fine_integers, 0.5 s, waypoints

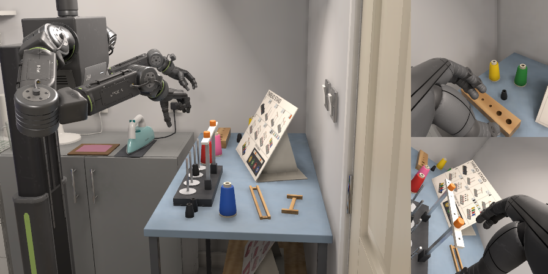R 408 -110 1156, 17 29 -94, 47 81 34, 68, tips 12 -1 105, 20 80 105, 5 80 105, -8 34 55, -18 33 50. L 334 576 1136, 54 -20 -82, -39 -92 -4, 41, tips 12 -12 105, 20 -66 106, 5 -66 105, -8 -34 55, -18 -33 50. Base. Camera 682 -1450 1449, -14 96 -25, 99 13 -3
40828,-10950,115581,7815,29012,5092,6814,1242,-93,10458,1987,7965,10548,529,7996,10527,-803,3368,5506,-1777,3307,4963,33424,57595,113579,28534,-6046,9100,4121,1238,-1228,10452,2000,-6597,10563,496,-6621,10530,-849,-3423,5490,-1766,-3258,5001,0,0,0

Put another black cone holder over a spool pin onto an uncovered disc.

40830,-10980,115579,7815,29013,5100,6826,1247,-121,10458,1984,7983,10545,517,8067,10532,-821,3358,5481,-1723,3319,4975,33429,57564,113595,28559,-6060,9092,4121,1247,-1205,10452,1998,-6615,10565,493,-6627,10526,-852,-3421,5470,-1814,-3270,4931,218,12169,-13
